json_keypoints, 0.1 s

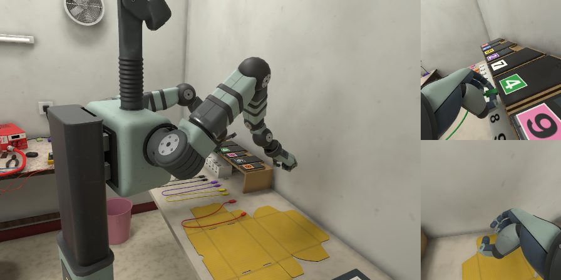R 593 -201 202, 41 28 -87, 57 -82 0, 14, tips 14 21 90, 14 58 92, 5 36 62, -9 34 55. L 646 219 110, 51 3 -86, -13 -98 -11, 1, tips 12 -30 90, 15 -49 94, 6 -38 52, -9 -36 47. Base. Camera -311 -718 647, 65 68 -33, 74 -67 8
{"right": {"points": [544.2, -234.7, 305.7, 583.6, -187.0, 201.5, 602.9, -215.0, 201.5], "thumb": [13.8, 20.9, 90.4], "index": [14.0, 58.4, 91.6], "middle": [5.5, 36.5, 62.0], "ring": [-8.6, 33.9, 55.4]}, "left": {"points": [584.8, 214.7, 212.9, 644.2, 208.2, 108.3, 647.0, 229.0, 110.7], "thumb": [11.8, -29.8, 90.0], "index": [14.9, -49.2, 93.8], "middle": [5.7, -37.9, 52.3], "ring": [-9.1, -35.9, 47.0]}, "base": [0.0, 0.0, 0.000]}

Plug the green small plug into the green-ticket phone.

{"right": {"points": [545.3, -233.6, 305.4, 584.4, -186.1, 201.1, 603.8, -214.2, 201.1], "thumb": [13.9, 20.7, 90.4], "index": [13.6, 58.4, 91.5], "middle": [5.5, 36.5, 62.1], "ring": [-8.6, 33.9, 55.5]}, "left": {"points": [590.0, 215.8, 213.5, 648.9, 204.8, 109.0, 651.3, 224.7, 110.2], "thumb": [19.0, -55.3, 70.8], "index": [22.4, -22.1, 70.4], "middle": [5.7, -37.9, 52.2]}}
